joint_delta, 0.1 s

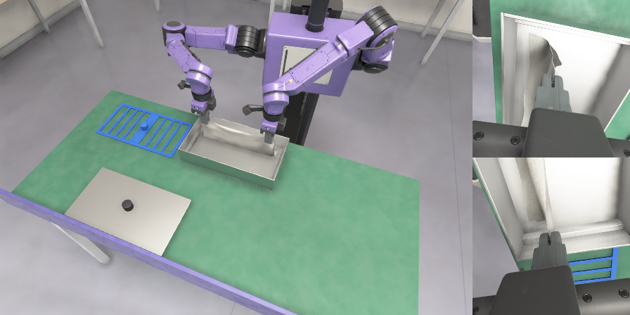R joints 145 89 44 128 -42 -120 0, 375 -349 123, -1 0 -100, 99 -17 -1, 2. L joints 142 -15 47 88 -3 -68 157, 419 -95 123, -1 0 -100, 99 -17 -1, 2. Torso joints 706. Base. Camera 1104 -80 923, -58 -12 -81, -20 98 1

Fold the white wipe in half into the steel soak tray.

R456442475444425621413498 L423488485437452499501498 B500500500
